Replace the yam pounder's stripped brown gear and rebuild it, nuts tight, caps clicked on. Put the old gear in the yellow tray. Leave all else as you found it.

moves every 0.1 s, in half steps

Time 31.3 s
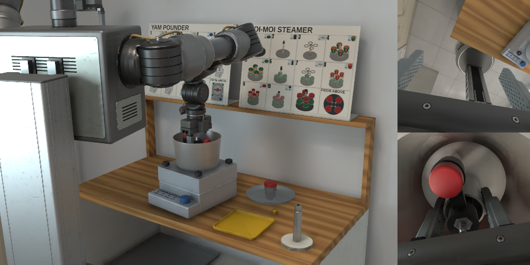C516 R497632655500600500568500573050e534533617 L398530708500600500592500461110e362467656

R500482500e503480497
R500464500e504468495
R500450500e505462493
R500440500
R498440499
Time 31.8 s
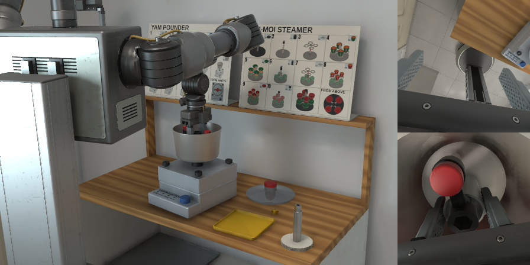C516 R497625655500600500568500573050e535526616 L398530708500600500592500461110e363467656

R498442499
R500444500
R500444500
R500444500
R499444497
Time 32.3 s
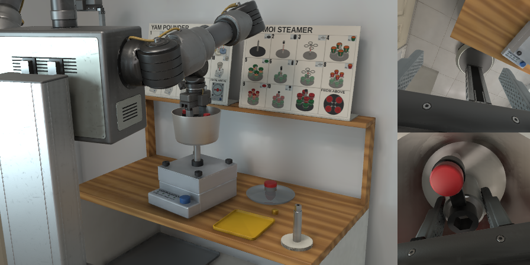C516 R497608655500600500568500573050e535516613 L398530708500600500592500461110e362467656

R499444497
R509444495e500450483
R519450490e503444475
R536474480e521466468
R553500469e539494462
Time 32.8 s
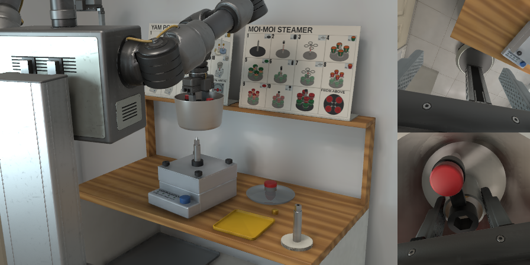C516 R500596653500600500568500573050e537505608 L398530708500600500592500461110e362467656

R569520463e552514456
R577532458e556520451
R577538458e554526451
R575540459e550528451
R573542458500500500500e548536450
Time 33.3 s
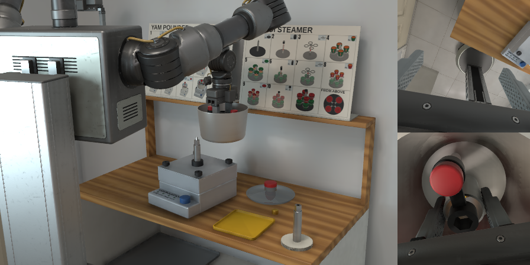C516 R519604643500600500568500573050e551511595 L399530708500600500592500461110e362467656

R572542460
R572546460
R572548460
R572548460
R572546460
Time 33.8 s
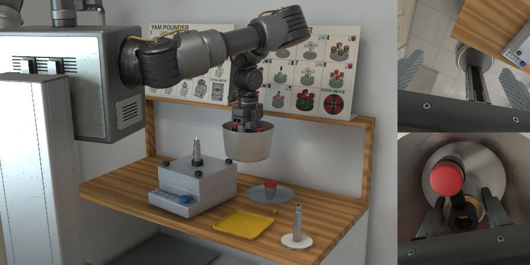C516 R541619631500600500568500573050e562521581 L398530708500600500592500461110e362467656

R572546460
R572548460
R572548460e520546454
R570548459e518548454
R572546460
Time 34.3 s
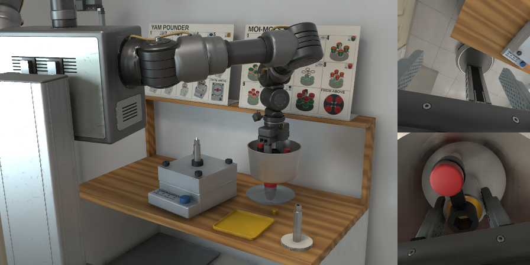C516 R561633620500600500568501573050e569532569 L398530708500600500592500461110e362467656

R574546461
R570546459
R570548459
R566550464e503540477
R561556466e501544487
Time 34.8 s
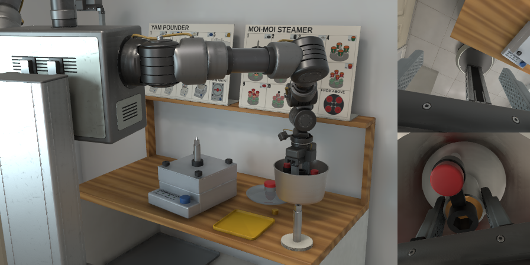C516 R581648610500600500568500573050e570542561 L398530708500600500592500461110e362467656

R545560475e497540503
R525558486e493534512
R509544495
R501530498
R497518501
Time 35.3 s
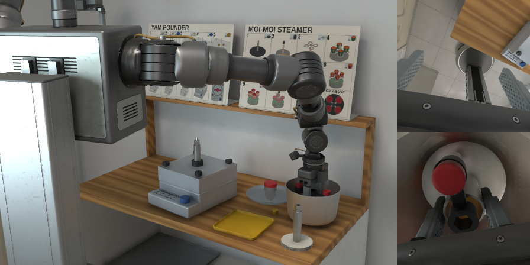C516 R588662606500600500568500573050e569551564 L398530708500600500592500461110e362467656

R497512501
hold
R498500499
hold
hold
R500496500
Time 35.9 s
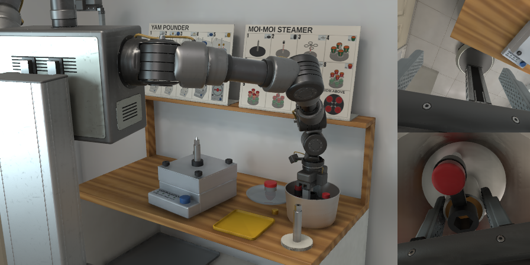C516 R588664606500600500568500573050e569552565 L398530708500600500592500461110e362467656

hold
hold
hold
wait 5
R498498499500500500522
hold
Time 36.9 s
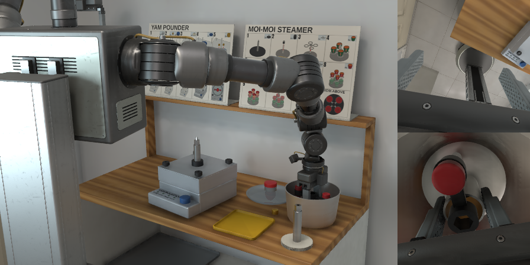C516 R588664606500600500568500573050e569552564 L398530708500600500592500461110e362467656

hold
hold
hold
hold
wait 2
R500488500
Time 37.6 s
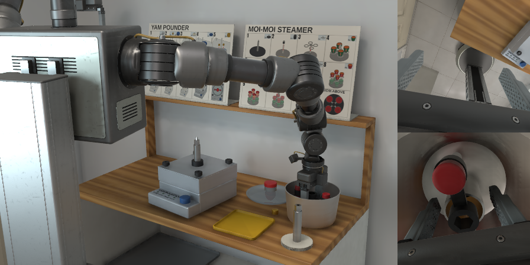C516 R588664606500600500568500573072e569552564 L398530708500600500592500461110e362467656

R500474500
R500456500
R498442499
R498436499
R500436500500502500479
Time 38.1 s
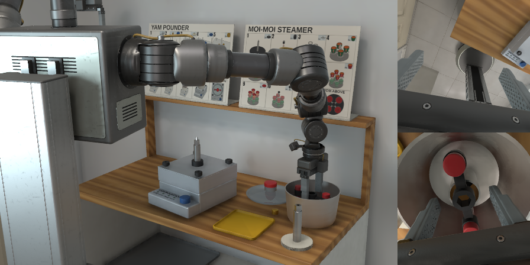C516 R588652606500600500568500573072e571544560 L398530708500600500592500461110e362467656

R500444500500508500500
R497454501499520502500
R490456503499544502500
R479456504500568500500
R452468511500588500500
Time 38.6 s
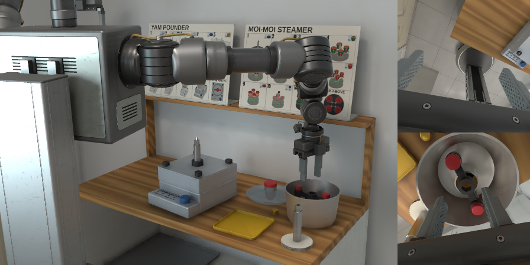C516 R585638607500600500588500548051e572539555 L398530708500600500592500461110e362467656

R429482517500600500500
R415492520497604501500e497504512
R411494523499604502500e497502523
R409496522500604500500
R409496522500606500500
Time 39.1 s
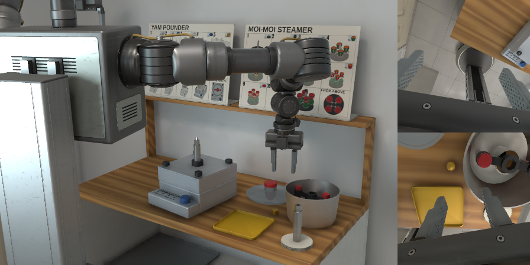C516 R566635611500600500593500464051e571540557 L398530708500600500592500461110e362467656

R410496520499604502500
R410496520500604500500
R410496520500606500500e487510549
R410496520499606502500e484504556
R409496522499604502500e479498565
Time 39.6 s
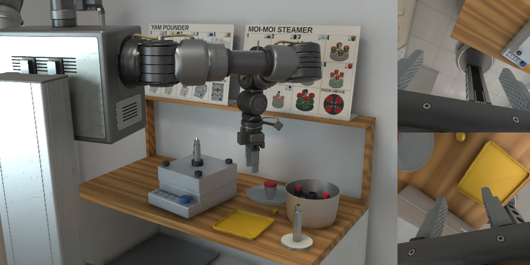C516 R539634617500600500512500401051e568543570 L398530708500600500592500461110e363467656

R409494522500604500500e474492571
R409494522500604500500e470482574
R410496520499606502500e462482580
R410494520499606502500e457480580
R413494519500602500500e452490578
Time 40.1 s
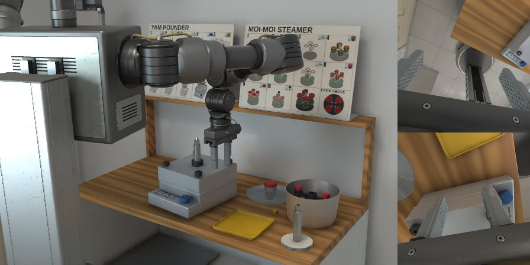C516 R514633623500600500424500435051e559539591 L398530708500600500592500461110e362467656

R420496518500594500500e449486574
R431496516500582500500e453482563
R452498511500558500500e468492541
R472498506499534502500e482500519
R487500501499516502500
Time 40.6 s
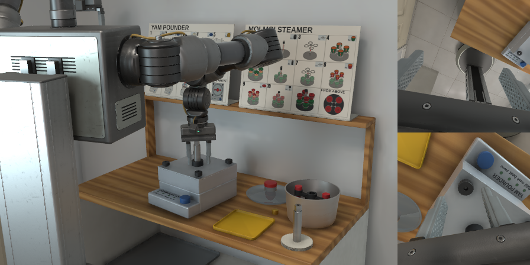C516 R498632627501600500400500494051e548536605 L398530708500600500592500461110e362467656

R498500499
hold
hold
R498508499
R499520497
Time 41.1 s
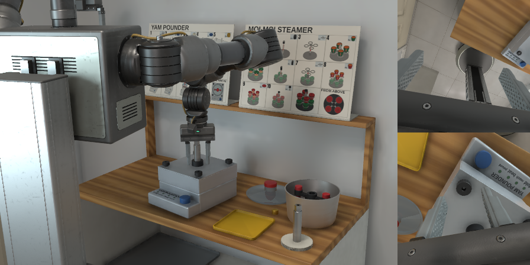C516 R498632627500600500400500496051e548537605 L398530708500600500592500461110e362467656

R501534498
R503542497
R501538496
R500524500502500501460
R499510502502500501460
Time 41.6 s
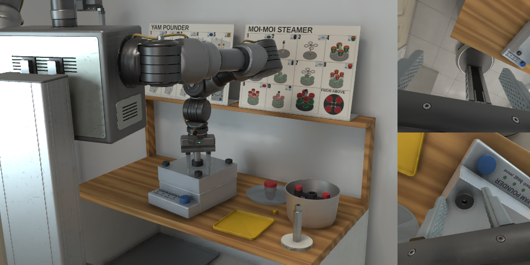C516 R498641626500600500400500496051e547544605 L398530708500600500592500461110e362467656

R500502500500500500460
R499500497500500500460
R498500499500500500468
R501500498
hold
hold
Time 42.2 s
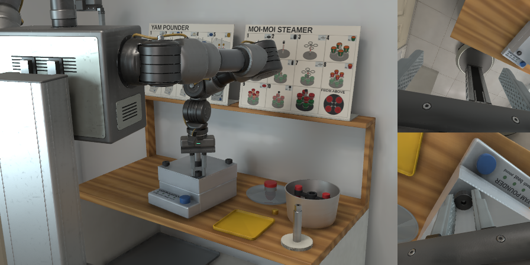C516 R498642626500600500400500496023e547545605 L398530708500600500592500461110e362467656

R501500498500454500500
R501500498500406500500e493486508
R501500498500388500500
R501500498500388500500
R501500498500390500500
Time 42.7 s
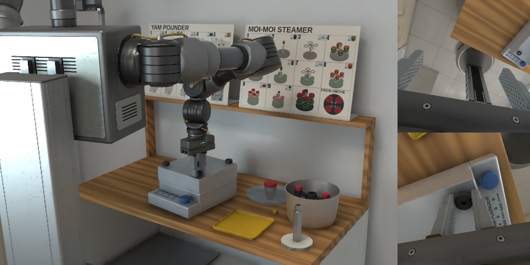C516 R498642626500600500430500428023e547542606 L398530708500600500592500461110e362467656

R501500498500388500500e495484507
R501500498500388500500
R501500498500386500500
R501500498500388500500
R501500498500388500500e496488505
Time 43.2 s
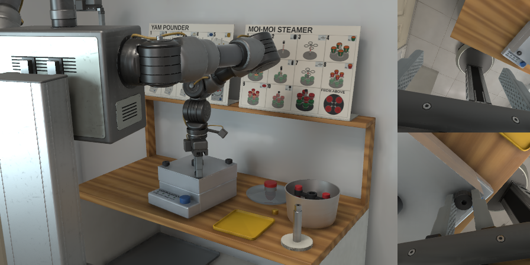C516 R498642626500600500528500404023e546540607 L398530708500600500592500461110e362467656

R501500498500388500500
R501500498500390500500
R501500498500388500500e494486509
R501500498500388500500
R501500498500388500500
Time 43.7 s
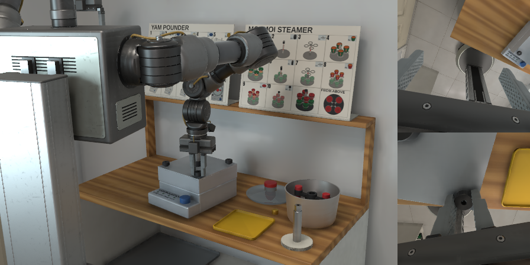C516 R498642626500600500597500477023e544536609 L398530708500600500592500461110e362467656

R501500498500388500500e503502499
R501500498500388500500
R501500498500386500500
R501500498500388500500
R501500498500388500500
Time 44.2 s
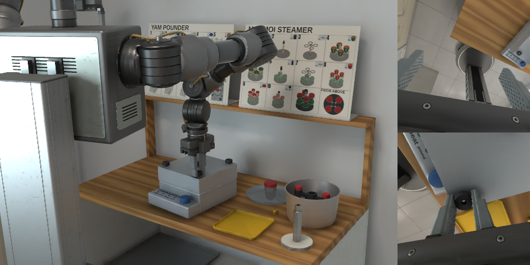C516 R498642626500600500568500574023e544535609 L398530708500600500592500461110e362467656

R501500498500388500500e506508496
R501500498500388500500
R501500498500388500500
R501500498500388500500
R501500498500388500500
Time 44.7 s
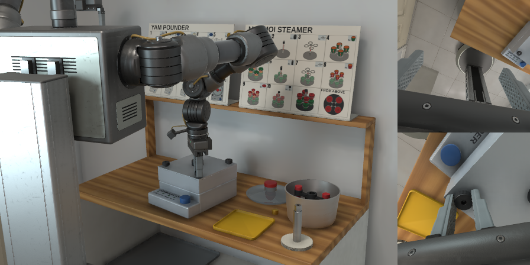C516 R498642626500600500469500595023e544535609 L398530708500600500592500461110e362467656

R501500498500396500511
R501500498500436500500
R501500498500476500500
hold
hold
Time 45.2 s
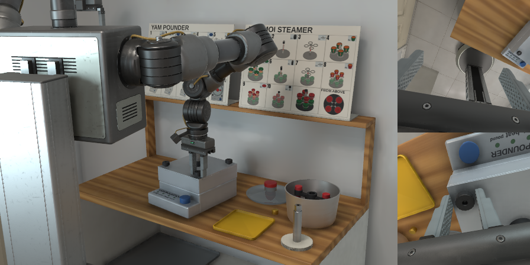C516 R498642626500600500427500568034e543534610 L398530708500600500592500461110e362467656

hold
hold
R499500502500550500500e497500503
R500500500500598500500
R500500500500616500500
R501500498500616500500
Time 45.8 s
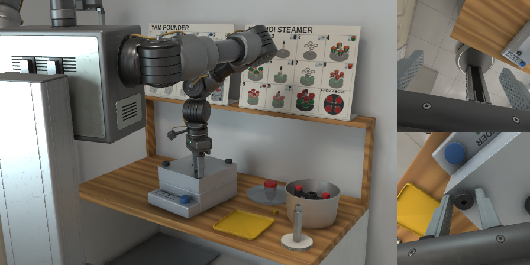C516 R498642626500600500476500597034e544536609 L398530708500600500592500461110e362467656

R501500498500618500500
R500500500500616500500e503508497
R500500500500616500500
R500500500500616500500
R500500500500616500500
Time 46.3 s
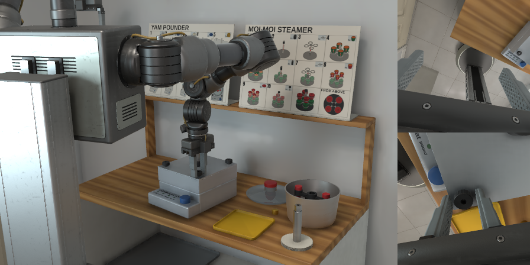C516 R498642626500600500577500564034e546539607 L398530708500600500592500461110e362467656

R500500500500616500500e503506497
R501500498500616500500
R498498499500616500500
R498500499500614500500
R500500500500616500500
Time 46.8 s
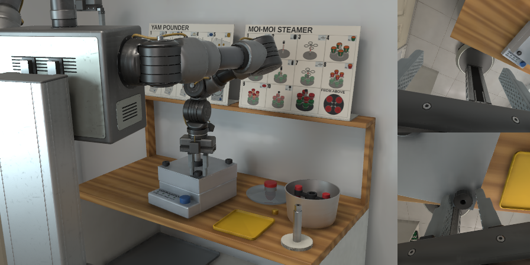C516 R498641626499600500596501472034e547542606 L398530708500600500592500461110e362467656

R500500500500618500500e498508499
R500500500498618499500
R500500500500618500500
R500500500500618500500
R500500500500618500500e498508499
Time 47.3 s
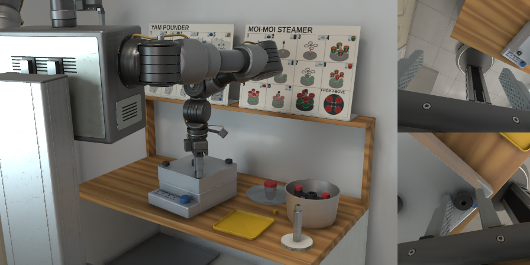C516 R498641626500600500507500400034e548546604 L398530708500600500592500461110e362467656

R500500500500616500500
R500500500500616500500
R500500500500608500466
R498500499500566500500
R500500500500524500500
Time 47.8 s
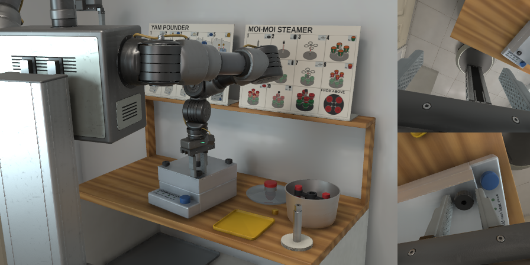C516 R498642626500600500423500436030e548548603 L398530708500600500592500461110e362467656

hold
hold
hold
R500500500500492500500
R500500500500450500500e498486506
